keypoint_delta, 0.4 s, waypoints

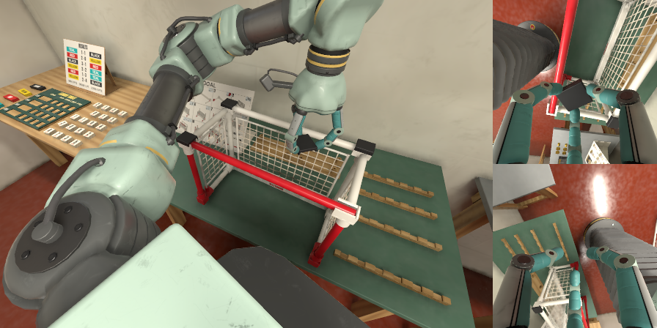R 497 229 -10, 0 100 -1, -95 0 -30, 41, tips 0 -29 147, 25 15 147, -25 14 146. L 122 282 329, 0 100 0, -24 0 97, 43, tips 0 28 146, 26 -15 146, -25 -15 146. Base. Head 41 47. Camera 713, 0 73 68, 100 0 0

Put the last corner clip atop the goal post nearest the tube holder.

R501501499500499500500499500t500500500i500500500m500500500 L571506437504500486494500514t500488496i482508493m517507493 B500500500
